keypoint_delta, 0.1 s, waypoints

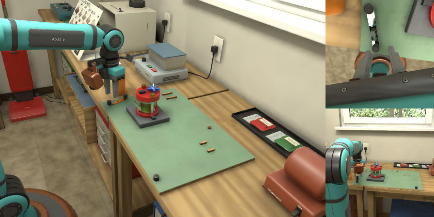R -173 547 1000, 0 100 0, 77 0 -64, 34. Camera 621, 3 52 85, 100 -6 0

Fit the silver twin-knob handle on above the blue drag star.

R488515503500501500500501500
